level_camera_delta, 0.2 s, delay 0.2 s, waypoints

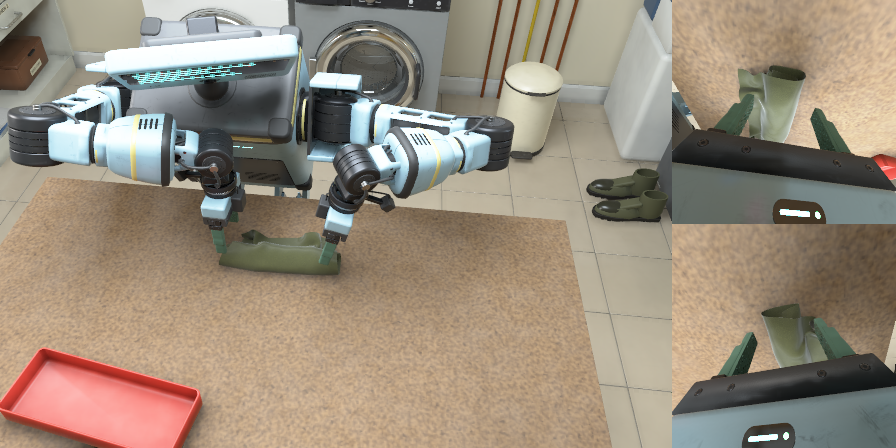R -221 920 903, -1 100 1, 15 -1 99, 80. L -10 919 872, -25 97 4, -15 1 -99, 80. Base. Camera 995, 0 70 71, 100 -1 0

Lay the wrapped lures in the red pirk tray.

R505501499500499500500 L506501501500499500500 B501499500
